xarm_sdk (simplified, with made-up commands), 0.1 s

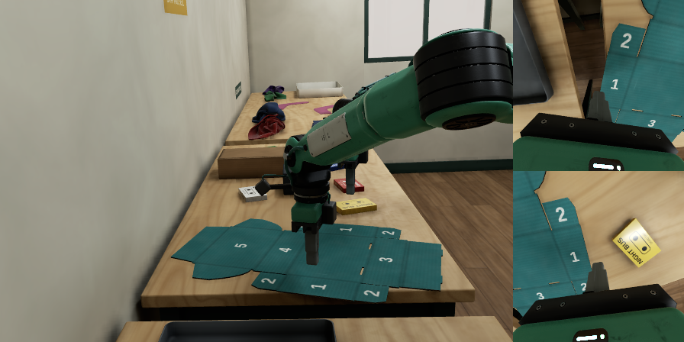R 611 -165 892, 0 0 -100, -2 -100 0, 0. L 616 268 890, 0 -1 -100, -2 -100 1, 0. Base. Camera 403 1151 1316, 33 -91 -26, -94 -32 -5
right.set_servo_cartesian([611.3, -165.2, 891.7, -179.9, -0.1, -1.2])
right.set_gripper_position(0)
left.set_servo_cartesian([616.1, 268.5, 889.8, 179.4, 0.0, -1.2])
left.set_gripper_position(0)
base.move(0.0, 0.0, 0.0)

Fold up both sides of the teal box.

right.set_servo_cartesian([613.7, -161.3, 873.9, -179.9, -0.1, -1.3])
left.set_servo_cartesian([616.8, 270.9, 870.9, 179.4, 0.0, -1.1])
base.move(0.1, -0.1, 0.0)
